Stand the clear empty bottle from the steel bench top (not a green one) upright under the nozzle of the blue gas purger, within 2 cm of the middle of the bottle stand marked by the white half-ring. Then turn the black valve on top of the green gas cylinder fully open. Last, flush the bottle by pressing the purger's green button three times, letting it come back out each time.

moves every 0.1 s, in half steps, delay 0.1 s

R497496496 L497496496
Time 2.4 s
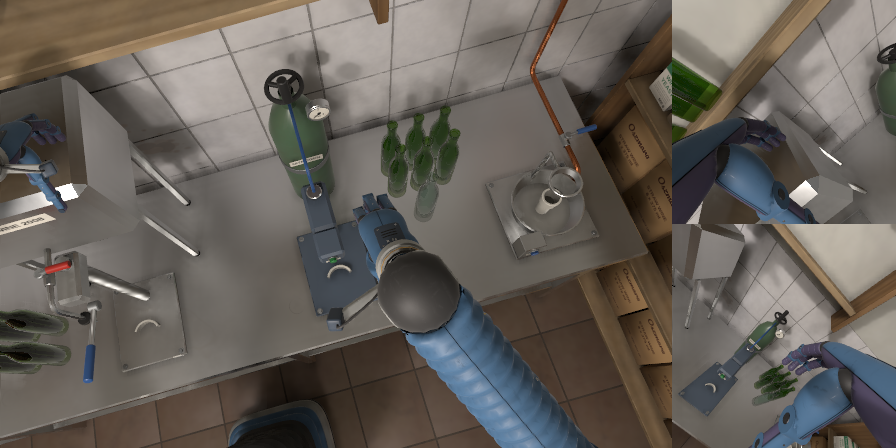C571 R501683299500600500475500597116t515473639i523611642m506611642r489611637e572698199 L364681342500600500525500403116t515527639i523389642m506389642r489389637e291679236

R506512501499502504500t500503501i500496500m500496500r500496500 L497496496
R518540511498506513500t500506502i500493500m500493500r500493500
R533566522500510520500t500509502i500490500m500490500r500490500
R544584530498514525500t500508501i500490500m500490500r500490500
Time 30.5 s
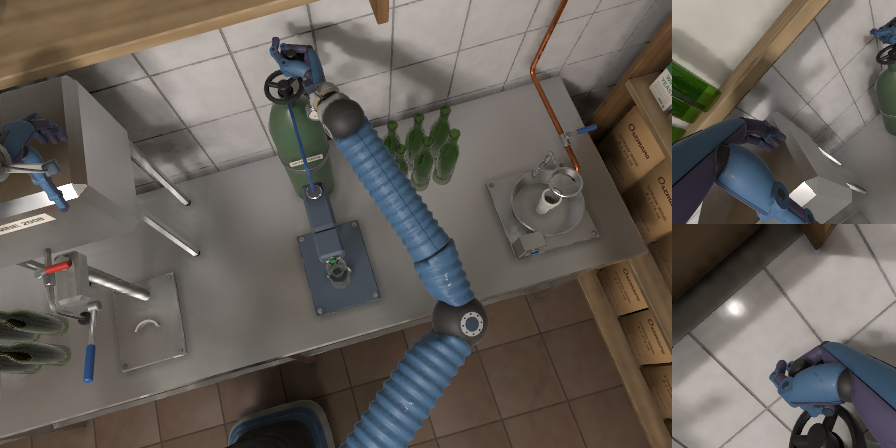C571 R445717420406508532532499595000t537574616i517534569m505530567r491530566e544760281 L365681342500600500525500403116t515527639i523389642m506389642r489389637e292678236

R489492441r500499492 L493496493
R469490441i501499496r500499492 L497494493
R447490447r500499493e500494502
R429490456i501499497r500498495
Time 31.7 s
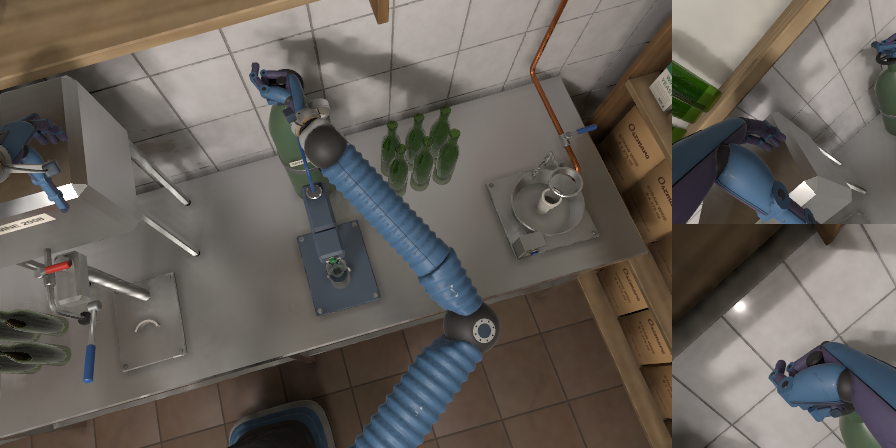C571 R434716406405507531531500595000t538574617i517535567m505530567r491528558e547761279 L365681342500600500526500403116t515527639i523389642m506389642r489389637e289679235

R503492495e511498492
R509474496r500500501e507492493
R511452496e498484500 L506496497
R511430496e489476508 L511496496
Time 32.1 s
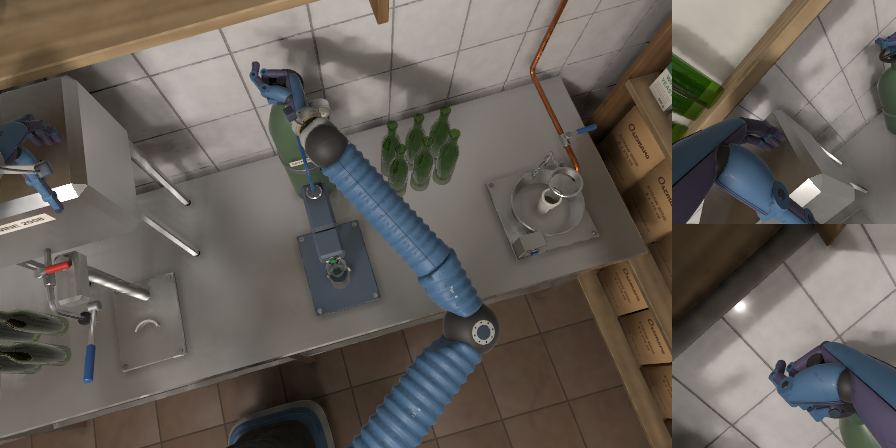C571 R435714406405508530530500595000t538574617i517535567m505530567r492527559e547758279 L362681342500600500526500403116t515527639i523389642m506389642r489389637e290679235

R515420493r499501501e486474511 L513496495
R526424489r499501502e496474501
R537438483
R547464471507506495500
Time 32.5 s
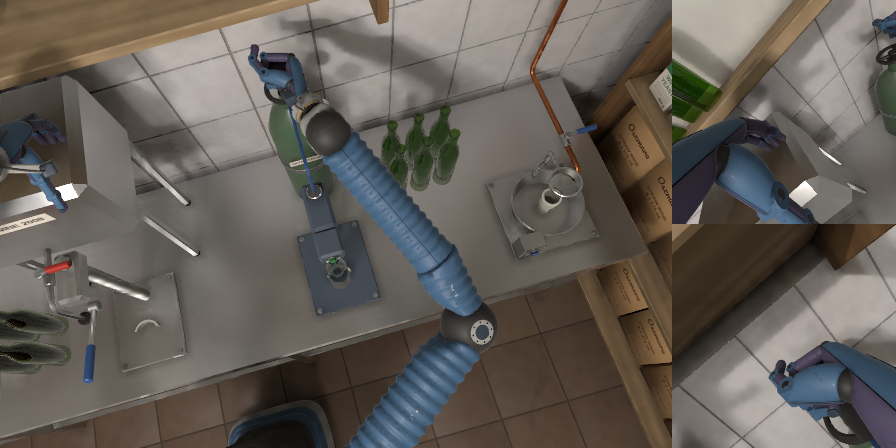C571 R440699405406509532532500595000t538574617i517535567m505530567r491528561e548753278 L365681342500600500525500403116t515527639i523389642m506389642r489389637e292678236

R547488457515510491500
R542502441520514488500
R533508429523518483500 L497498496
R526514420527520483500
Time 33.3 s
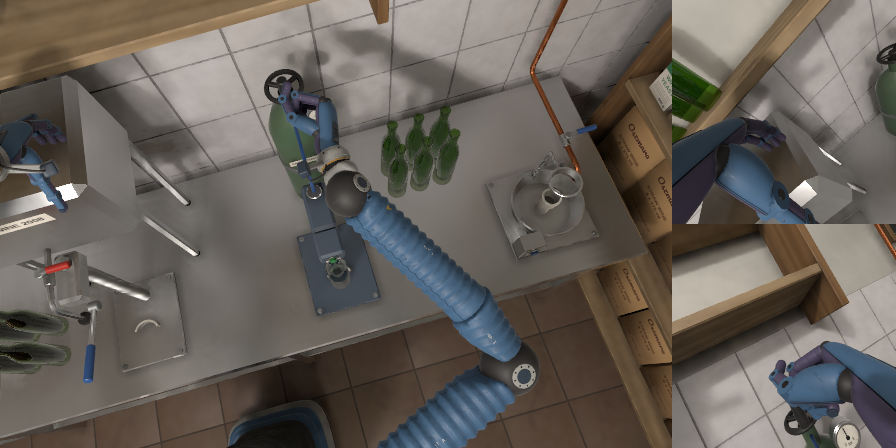C571 R457703380419512557550464579000t538574617i517535567m505530567r491528561e569760254 L364681342500600500525500403116t515527639i523389642m506389642r489389637e291679236

R526534422528520485500
R528534423528520487500
R531538425528520487500
R533542427528522487500
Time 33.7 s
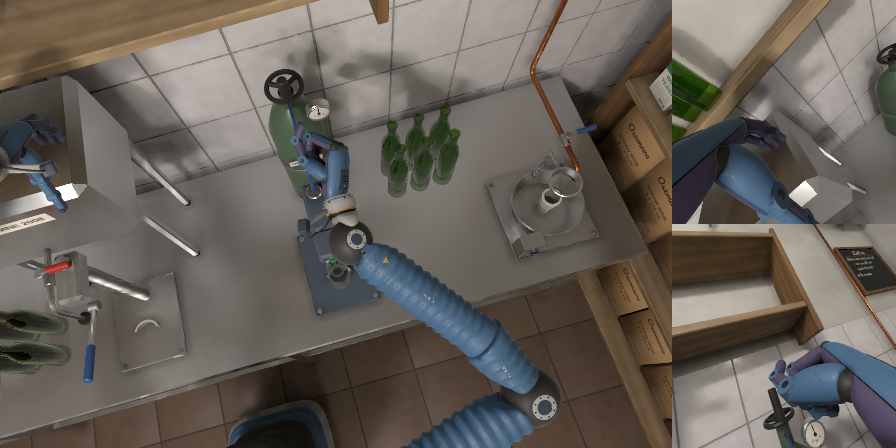C571 R464710364430507571556443561000t538574617i517535567m505530567r491528561e578764239 L364681342500600500525500403116t515527639i523389642m506389642r489389637e292679236

R535548428528522489500
R536550430528520489500
R536554432528520489500
R537558434530520488500
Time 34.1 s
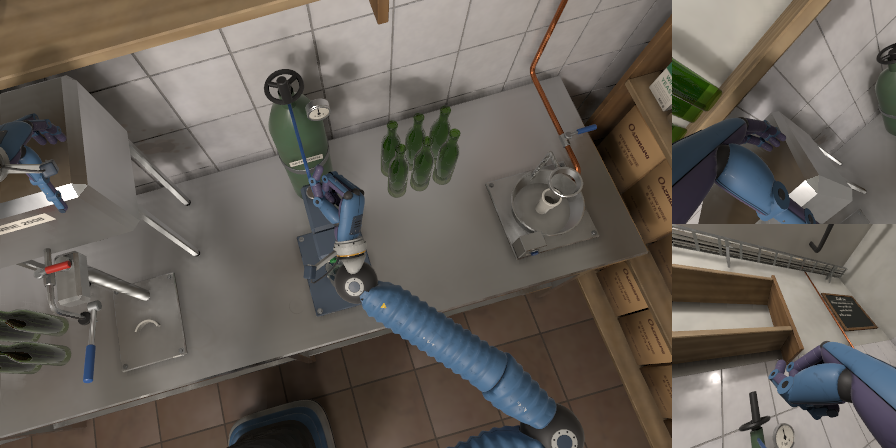C571 R473721349443497582558428538000t538574617i517535567m505530567r491528561e584761222 L364681342500600500525500403116t515527639i523389642m506389642r489389637e292679236

R537562434531520490500
R535566435531520490500
R533568435533520490500
R526572434533518490500
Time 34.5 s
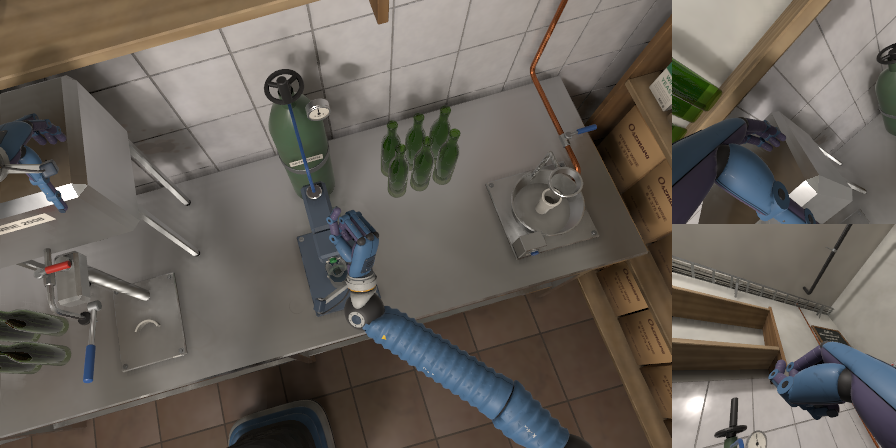C571 R481734335454481587556418511000t538574617i517535567m505530567r491528561e587758211 L364681342500600500525500403116t515527639i523389642m506389642r489389637e292679236

R520576431533518490500
R511578429533516492500
R501580429533516492500
R487576431533514490500
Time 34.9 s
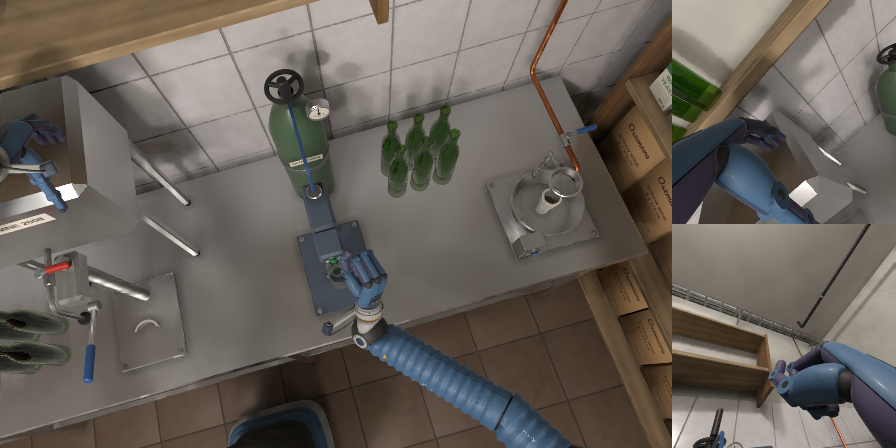C571 R485749320463463585550415484000t538574617i517535567m505530567r491528561e588758211 L364681342500600500525500403116t515527639i523389642m506389642r489389637e292679236

R478570435531514490500
R474556446527510491500
R476540460519506494500
R486520480511504496500 L497496494
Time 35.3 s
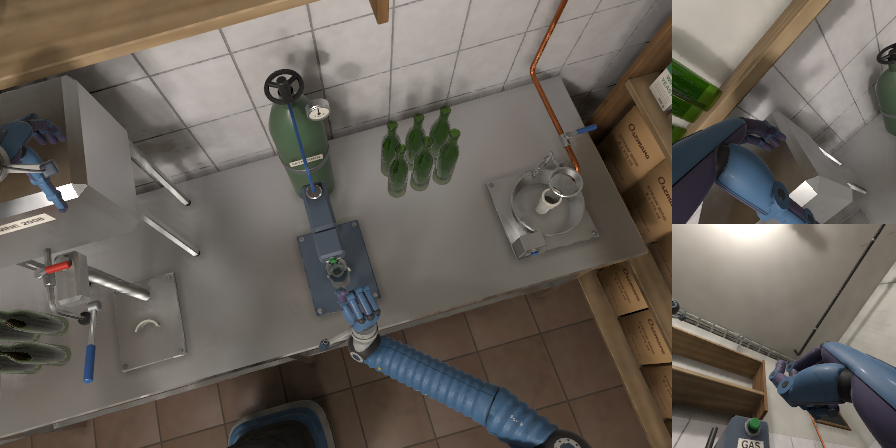C571 R481762306466448578542417463000t538574617i517535567m505530567r491528561e586764218 L364681342500600500525500403116t515527639i523389642m506389642r489389637e292679236

hold
R498496498
R498496498
hold
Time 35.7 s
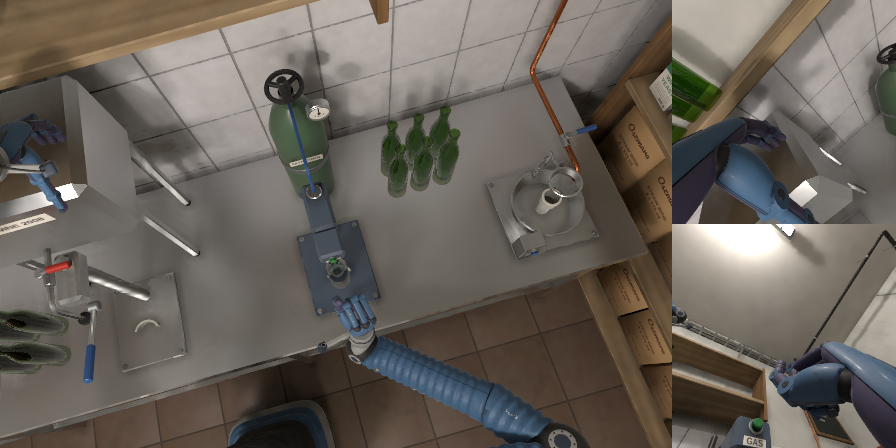C571 R480764305467446577541418460000t538574617i517535567m505530567r491528561e586765219 L364681341500600500525500403116t515527639i523389642m506389642r489389637e292679236

hold
R498498498
R498498498
R498498498
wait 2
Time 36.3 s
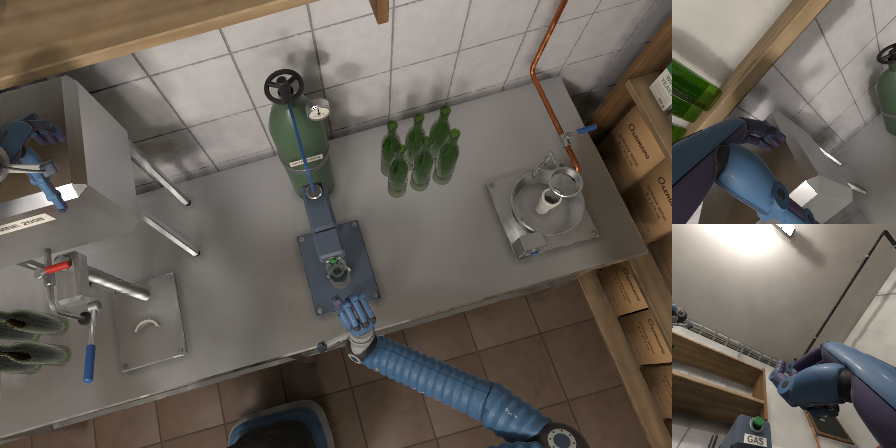C571 R480764305467446577541418460000t538574617i517535567m505530567r491528561e585765219 L364681342500600500525500403116t515527639i523389642m506389642r489389637e292679236

Ri498499500
Rt504504500i498496517m500501505r501500502
Rt519517493i502518557m500503541r501496520
Rt526529483i509576568m500552577r498523567
Rt519536473i509620528m499627552r492593572
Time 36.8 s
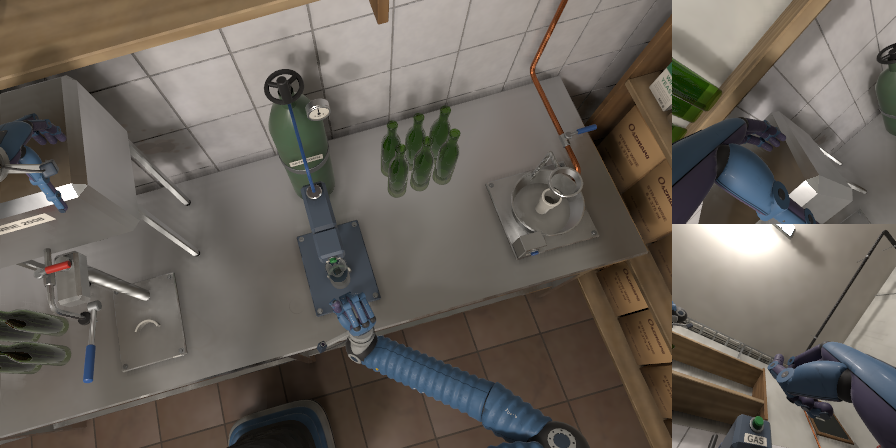C571 R480764305467446577541418460000t559590610i521557628m505537617r491525592e585765219 L364681342500600500525500403116t515527639i523389642m506389642r489389637e292679236

Rt505529474i505603483m499633503r491633525
Rt496517485r493604481
Rt495505496i499509493m500514490r499532484
Rt498498503i496489511m500489509r500502499
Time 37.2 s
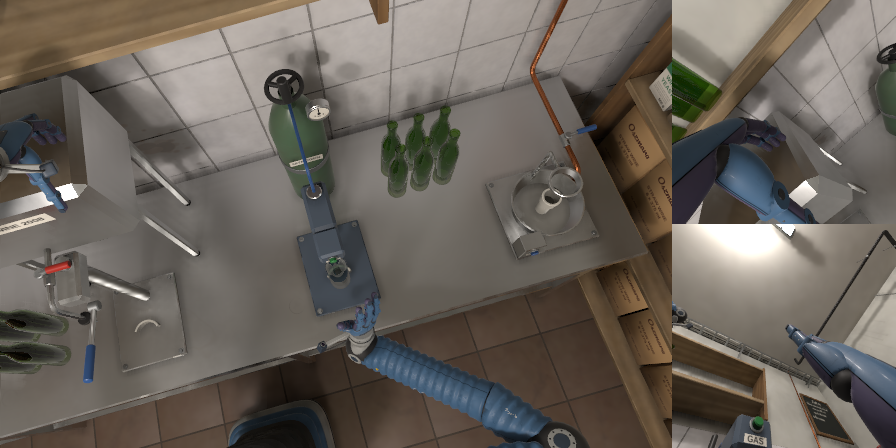C571 R480764305467446577541418460029t564618585i526658613m504667623r482656619e585765219 L364681342500600500525500403116t515527639i523389642m506389642r489389637e292679236

Rt499482511i489448532m499438525r501474515
Rt490465514i490418531m500388495r505413511
Rt472452508i494413515m502392452r508385467
Rt462441494i499444500m504440435r507416435
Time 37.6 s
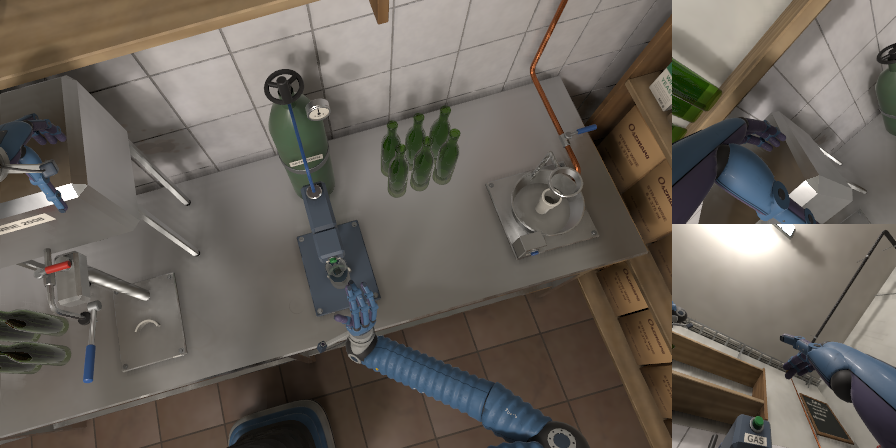C571 R480764305467446577541418460000t553601607i513576649m504549622r488560629e585765219 L364681342500600500525500403116t515527639i523389642m506389642r489389637e292679236

Rt471450486i500474496r504471443
Rt483457476i499491497
Rt493462471r500500494
Rt493457469i499496497m500500498
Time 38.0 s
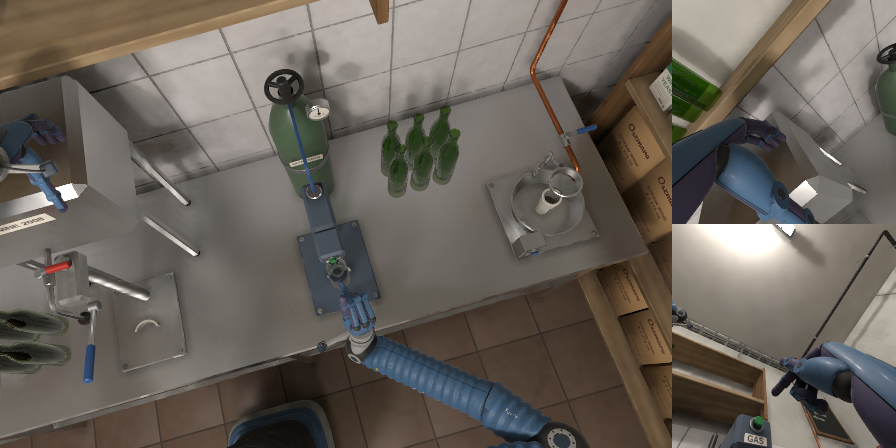C571 R480764305467446577541418460000t529576606i514549644m507534582r492531572e585765219 L364681342500600500525500403116t515527639i523389642m506389642r489389637e292679236

Ri498498498m500500499
Rt497493497
Rt497496497
hold
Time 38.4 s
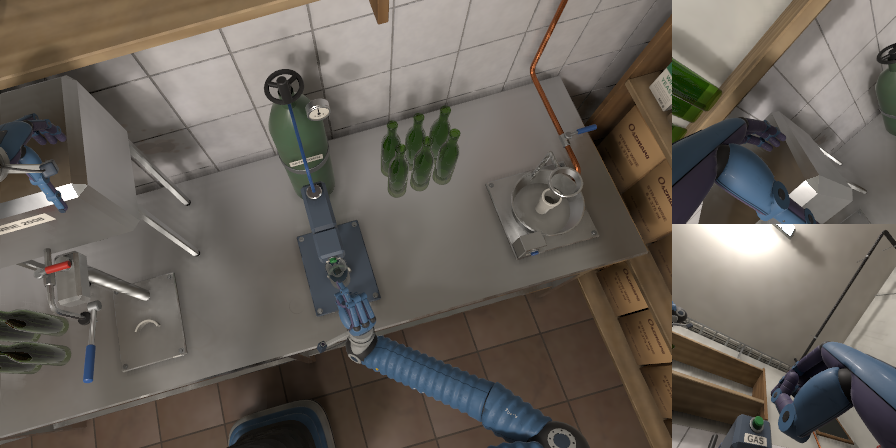C571 R480764305467446577541418460000t524549592i515547643m507535581r491531571e585765219 L364681342500600500525500403116t515527639i523389642m506389642r489389637e292679236

R498496500
R495496515
R491494530
R490494532
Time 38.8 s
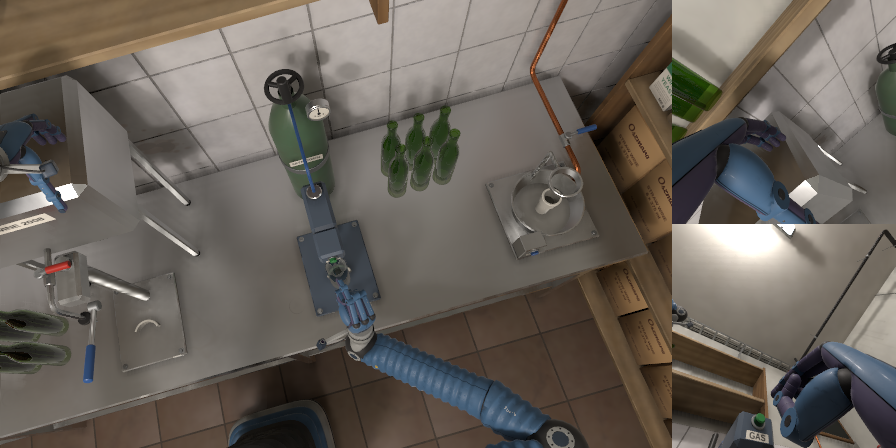C571 R479764309467446577541418460000t523547591i515547643m507535581r491531571e585767221 L364681341500600500525500403116t515527639i523389642m506389642r489389637e292679236

R491494526
R492496522t499500499
R493496518
R493496516
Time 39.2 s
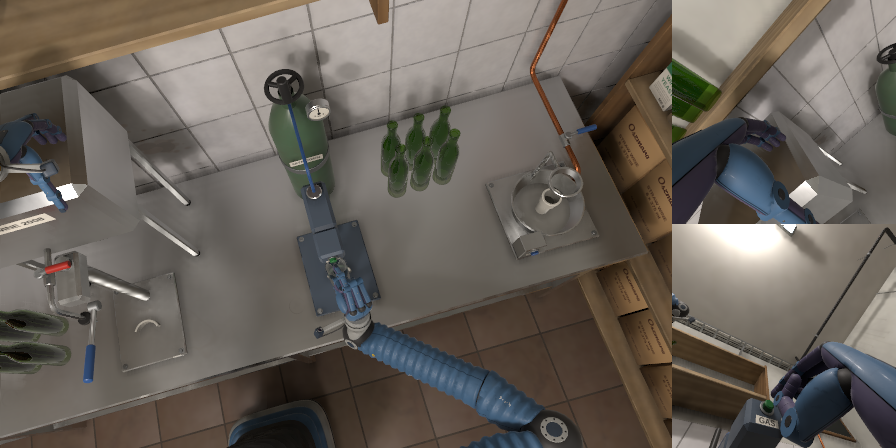C571 R478764315467446577541418460000t522547590i515547643m507535581r491531571e583770225 L364681342500600500525500403116t515527639i523389642m506389642r489389637e292679236

R493496516
R496498509
Ri498499500
Ri498498499
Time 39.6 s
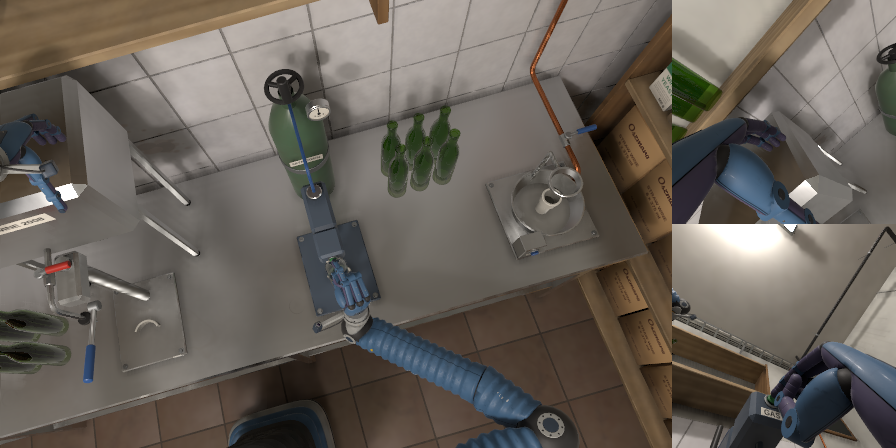C571 R477764317467446577541418460000t522547590i515547643m507535581r491531571e583771226 L364681341500600500525500403116t515527639i523389642m506389642r489389637e292679236

R498496500i498497499
Ri498496498
R498498500i498496499
Ri498495499
R501500486i499493498
R505502471i499493498
R505502471i499491497
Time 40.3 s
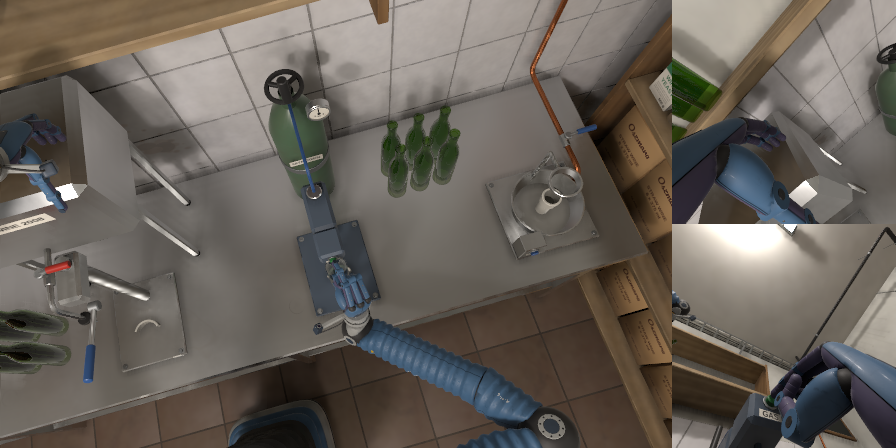C571 R478764314467446577541418460000t522547590i515543642m507535581r491531571e583770225 L364681342500600500525500403116t515527639i523389642m506389642r489389637e292679236

R503498481i498496498
R497494505i498501499
R491494526i497503500
R491496526i497502500
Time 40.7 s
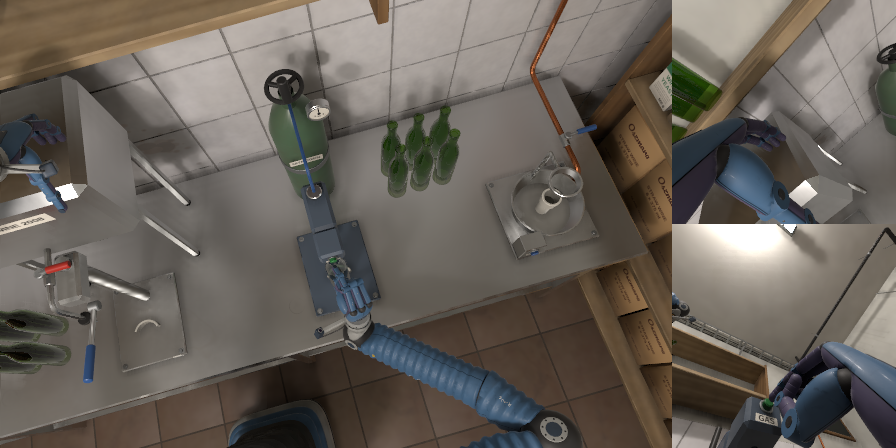C571 R478764315467446577541418460000t522547590i516541641m507535581r491531571e583771226 L364681341500600500525500403116t515527639i523389642m506389642r489389637e292679236

R492498514i497502500
R496496509
R497496505i497501501
R502496489i497502502
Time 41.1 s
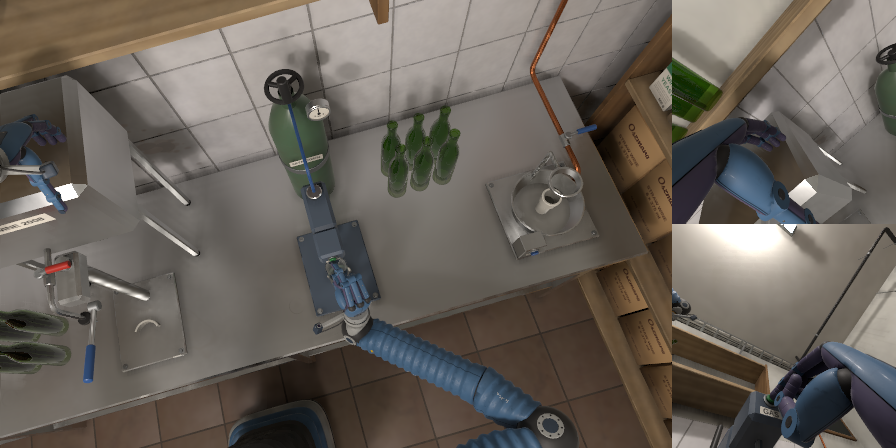C571 R477765316467446577541418460000t522547590i515543641m507535581r491531571e583772226 L364680341500600500525500403116t515527639i523389642m506389642r489389637e292679236

R505494475
R505494473i498498500
Ri498498499
R497496505
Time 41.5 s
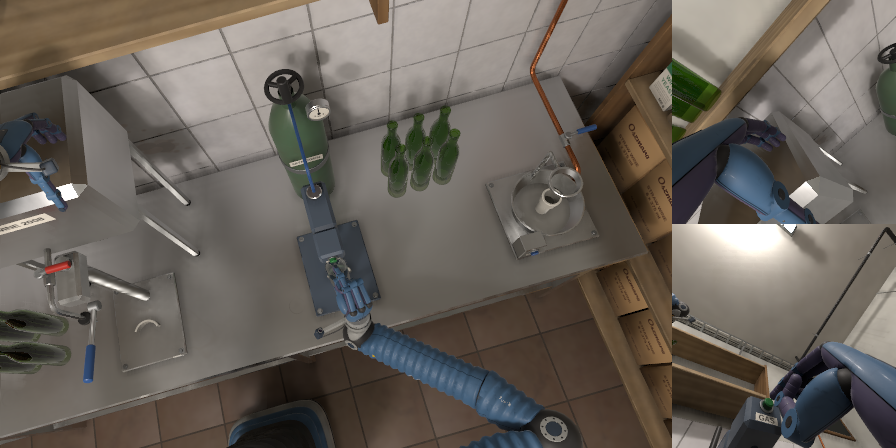C571 R478765313467446577541418460000t522547590i515543642m507534581r491531571e584769224 L364681342500600500526500403116t515527639i523389642m506389642r489389637e292679236

R490496524i498500499
R491496526
R495496515 L496498499
Ri498500500
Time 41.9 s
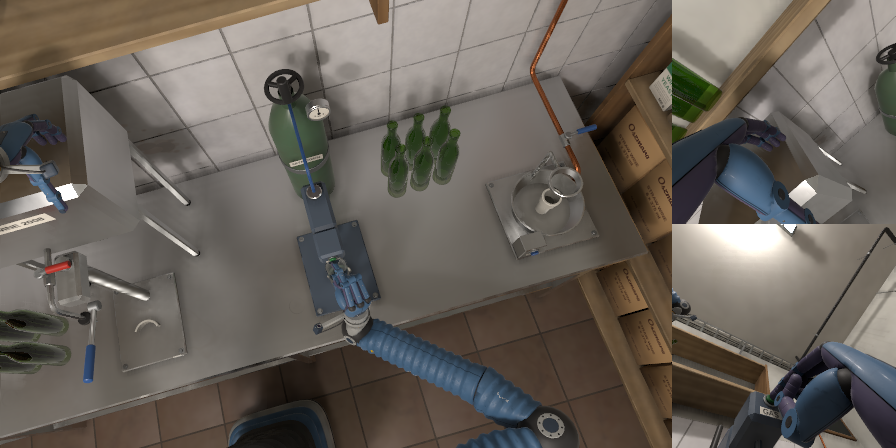C571 R477764316467445577541418459000t522547590i515544641m507535581r491531571e583772226 L365681341500600500525500403116t515527639i523389642m506389642r489389637e292679236

R497496505 L496498499
R500496490
R507496472
R511496449i498498499
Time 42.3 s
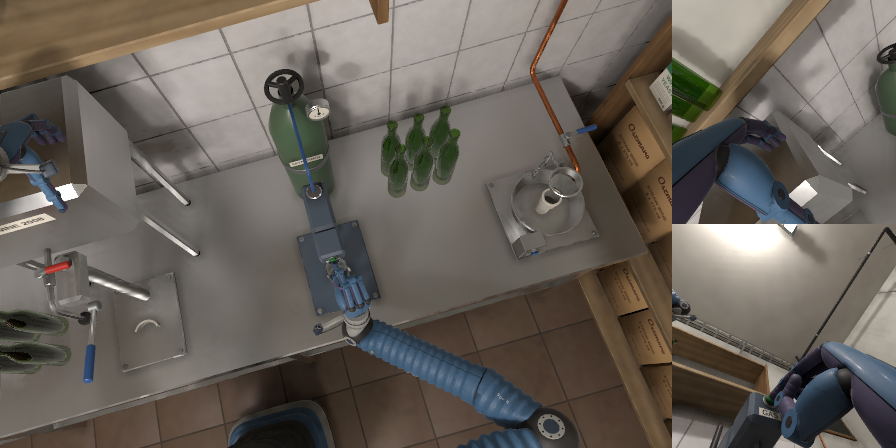C571 R478765314467446577541418460000t522547590i515544642m507535581r491531571e583770225 L364681342500600500526500403116t515527639i523389642m506389642r489389637e292679236

R514494432
R518494419i498499499
R519494415i498499499e516466452 L497494493
R517496426500500502500i498499499e512472457
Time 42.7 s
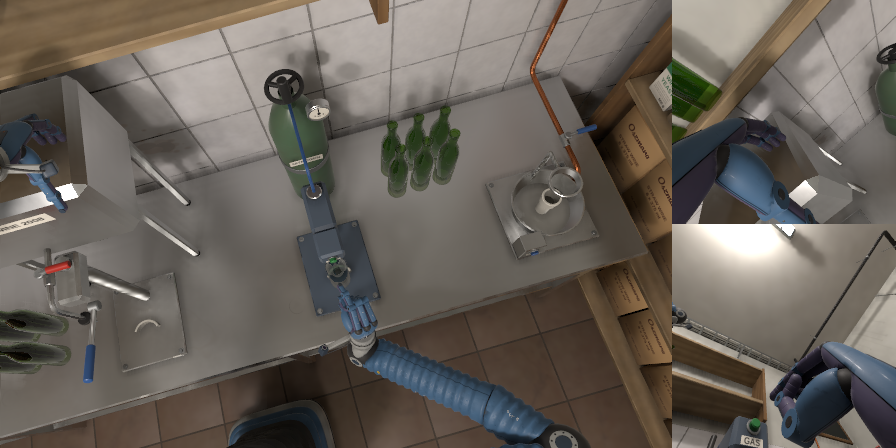C571 R482764299467446578540418460000t522547590i515542641m507535581r491531571e587762215 L364680341500600500525500403116t515527639i523389642m506389642r489389637e292679236

R512496443i498499499e510478466
R506496468i498499499 L498498500
R502498487i498499499
hold
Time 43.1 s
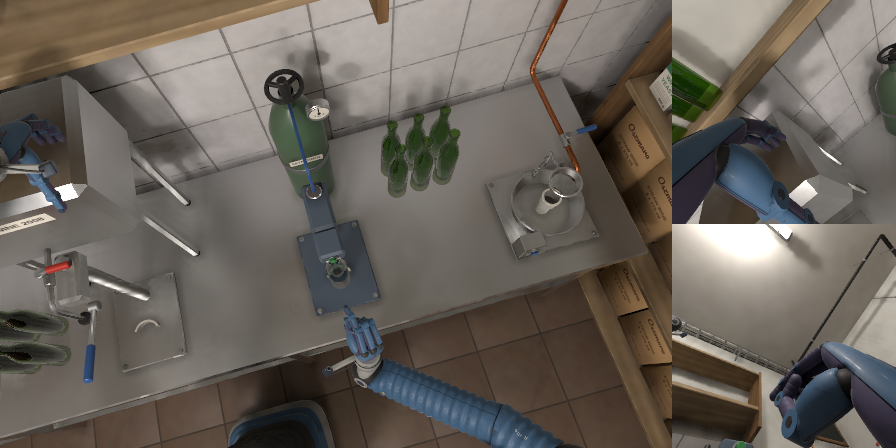C571 R484765291468446578541418460000t522547590i516541640m507535581r491531571e588759210 L364681342500600500525500403116t515527639i523389642m506389642r489389637e291679236

hold
hold
hold
R497496494 L497496494
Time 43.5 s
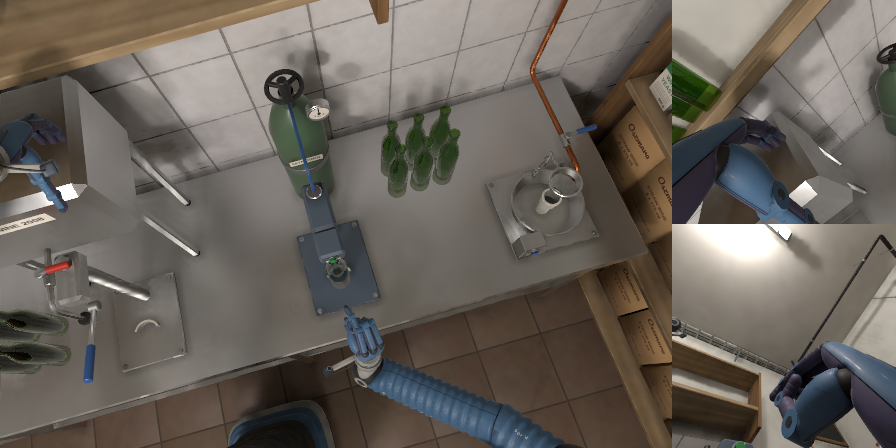C571 R484764291468446577541418460000t522547590i516541640m507535581r491531571e588759210 L364681342500600500525500403116t515527639i523389642m506389642r489389637e291679236

R497496494
hold
hold
hold
